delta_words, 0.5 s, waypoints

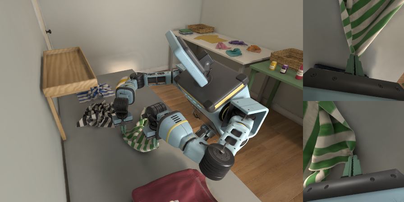R -173 783 826, -3 100 0, -91 -3 -41, 2. L 19 689 630, -2 100 -1, 90 2 44, 2. Base. Camera 1611, 0 56 83, 100 0 0

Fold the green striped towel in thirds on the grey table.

R right 9 up 65 away 10 tipnear 2 tipleft 5 close 2 L left 17 up 22 near 17 tipnear 2 cw 3 tipleft 5 close 2 B500500500
